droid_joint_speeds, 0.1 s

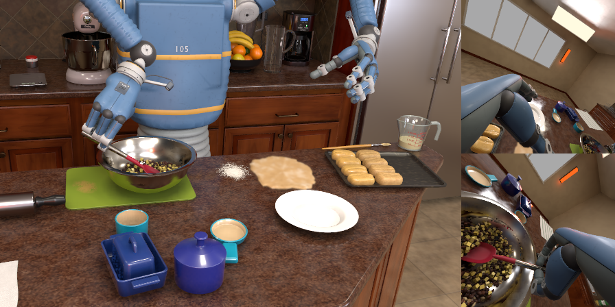R joints 124 26 32 113 64 71 -76, 667 -362 1047, -9 -41 -91, 93 -37 7, 0, tips 29 55 175, 34 90 179, 11 70 104, -18 57 128. L joints 151 51 -5 105 64 -32 -68, 697 375 1242, 15 -86 -49, -99 -14 -4, 154, tips 26 17 196, 37 -167 198, 7 -168 200, -22 -169 194. Torso joints 393. Camera 2064 -459 1643, -86 31 -40, 31 95 6

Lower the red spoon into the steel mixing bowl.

[0.00, 0.13, 0.04, 0.02, -0.04, -0.18, 0.04, 1.00, 0.000, 0.000, 0.000, 0.000, 0.000, 0.000, 0.000, 0.000, 0.000, 0.000, 0.000, 0.000, 0.00, 0.00, 0.00, 0.00, 0.00, 0.00, 0.00, 0.00, 0.000, 0.000, 0.000, 0.000, 0.000, 0.000, 0.000, 0.000, 0.000, 0.000, 0.000, 0.000, 0.000]
